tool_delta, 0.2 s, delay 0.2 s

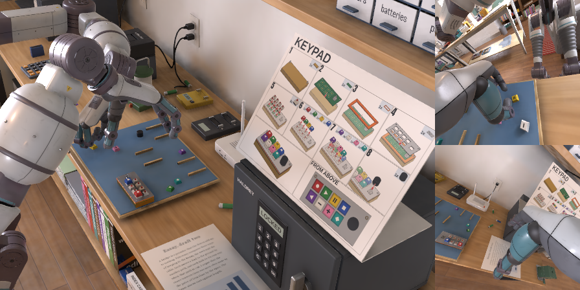R -163 678 1009, 0 100 0, 92 0 40, 119, tips 21 -14 152, 30 130 154, 6 130 155. L -368 969 1391, 0 100 0, 54 0 84, 11, tips 25 -36 134, 26 -80 135, 9 -54 93. Camera 1018, 1 57 82, 100 -1 0

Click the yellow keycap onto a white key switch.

R500500500 L510504511500500491501t500500500i500500500m500500500
